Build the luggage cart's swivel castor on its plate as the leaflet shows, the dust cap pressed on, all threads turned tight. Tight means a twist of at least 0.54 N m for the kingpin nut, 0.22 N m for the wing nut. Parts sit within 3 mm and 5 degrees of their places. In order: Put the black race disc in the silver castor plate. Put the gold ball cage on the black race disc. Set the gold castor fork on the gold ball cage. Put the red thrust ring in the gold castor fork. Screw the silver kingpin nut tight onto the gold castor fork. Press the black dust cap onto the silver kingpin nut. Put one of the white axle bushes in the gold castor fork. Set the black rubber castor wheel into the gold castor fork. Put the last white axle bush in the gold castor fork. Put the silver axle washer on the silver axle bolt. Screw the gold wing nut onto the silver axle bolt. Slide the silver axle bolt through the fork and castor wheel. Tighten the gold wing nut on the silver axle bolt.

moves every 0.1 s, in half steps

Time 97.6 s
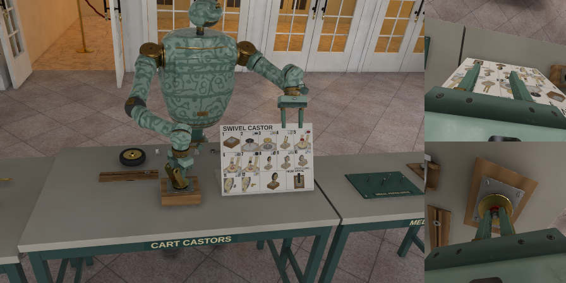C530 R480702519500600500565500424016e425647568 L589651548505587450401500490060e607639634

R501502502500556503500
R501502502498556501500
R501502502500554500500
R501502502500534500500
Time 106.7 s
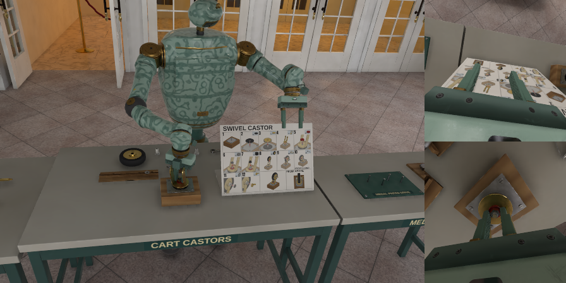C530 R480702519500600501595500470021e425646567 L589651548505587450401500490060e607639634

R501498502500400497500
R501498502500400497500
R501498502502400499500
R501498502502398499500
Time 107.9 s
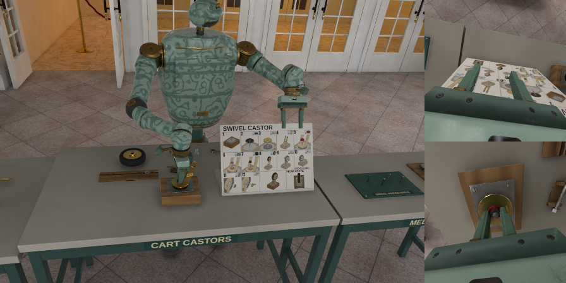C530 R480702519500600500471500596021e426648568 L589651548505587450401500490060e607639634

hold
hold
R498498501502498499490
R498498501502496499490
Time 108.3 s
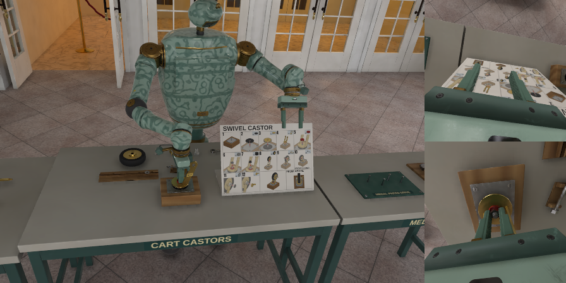C530 R480702519501600500469500595016e425648568 L589651548505587450401500490060e607639634

R500498500501512502492
R500498500501526502492
R500498500500520500492
hold
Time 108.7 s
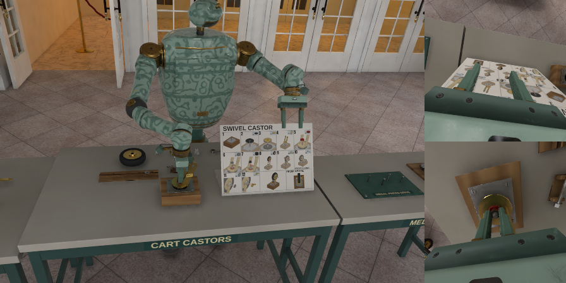C530 R480702519500600500481500598016e426648568 L589651548505587450401500490060e607639634

hold
hold
hold
R500498500500524500500
R500498500500546500500
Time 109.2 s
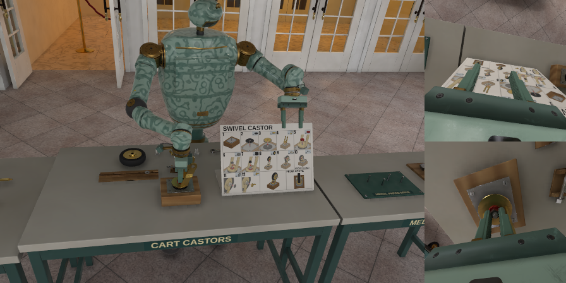C530 R480702519500600500488500599016e426648568 L589651548505587450401500490060e607639634

R500498500500554503500
R500498500500554503500
R500498500498554501500
R500498500498554501500
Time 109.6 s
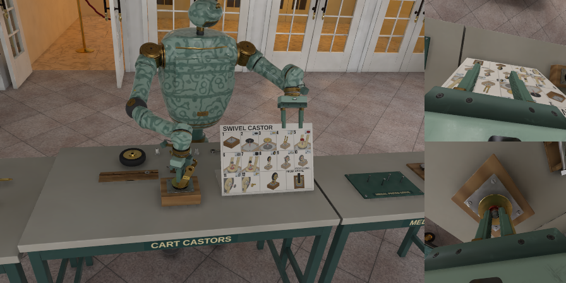C530 R480702519500600500534500594016e426648568 L589651548505587450401500490060e607639634

R500498500498554501500
R500498500498554501500
R500498500498554501500
R498498501498554501500
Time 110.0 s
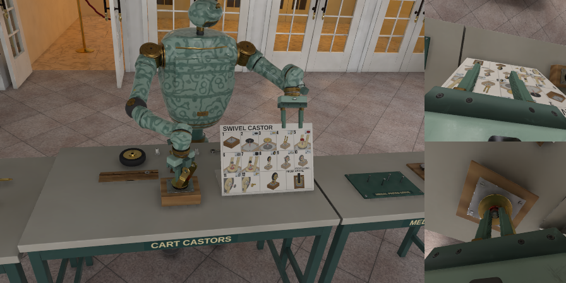C530 R480702519500600500565499576016e426647568 L589651548505587450401500490060e607639634

R498498501498554501500
R498498501500554503500
R498498501500554503500
R498498501498554501500
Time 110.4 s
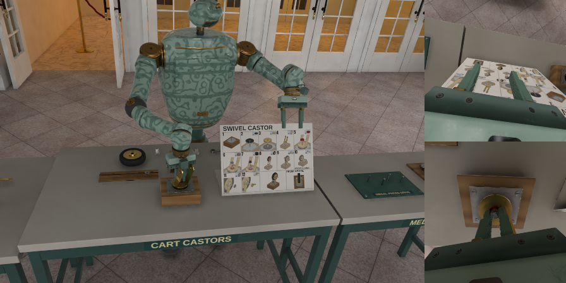C530 R480702519500600500592499538016e425647568 L589651548505587450401500490060e607639634

R498498501498554501500
R498498501500554503500
R498498501500554503500
R498498501500554503500
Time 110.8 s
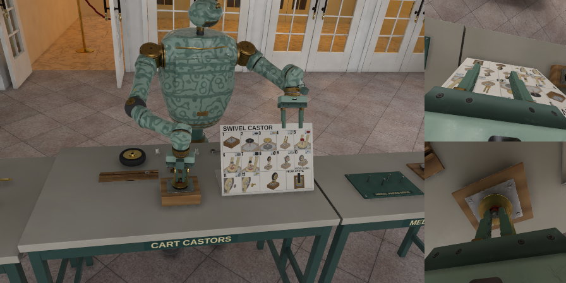C530 R480702519501600500600499498016e425647568 L589651548505587450401500490060e607639634

R498498501500554503500
R498498501500554503500
R498498501501554502500
R498498501501554502500
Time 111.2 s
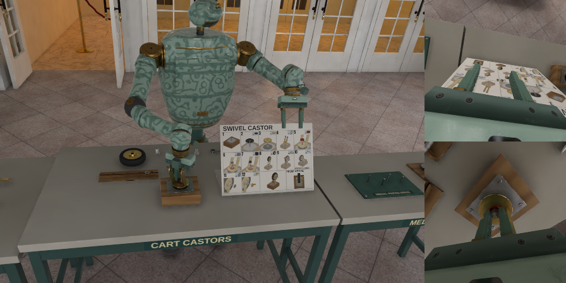C530 R480702519501600500591500458016e425646567 L589651548505587450401500490060e607639634

R498498501500554503500
R498498501500554503500
R498498501500554503500
R498498501500554503500
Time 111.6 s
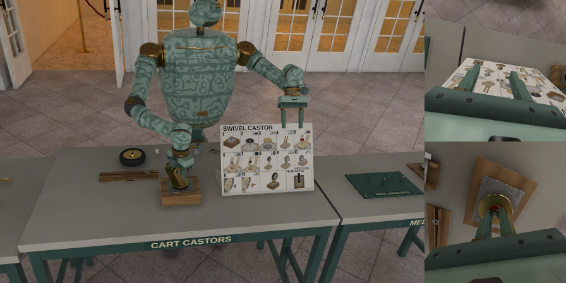C530 R480702519500600500566500425016e424646567 L589651548505587450401500490060e607639634

R498498501500554500500
R498498501500550500500
R498498501500532503500
hold
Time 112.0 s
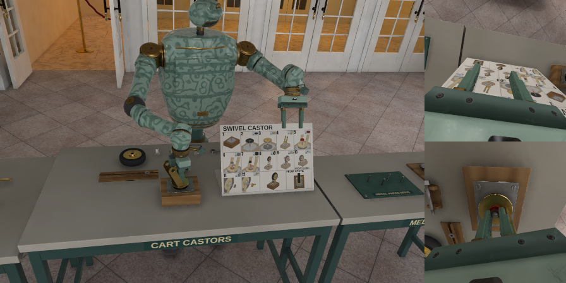C530 R480702519500600500542500409016e424645567 L589651548505587450401500490060e607639634

hold
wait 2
R500498500500496500510
R500498500500486500506
R500498500502452499500
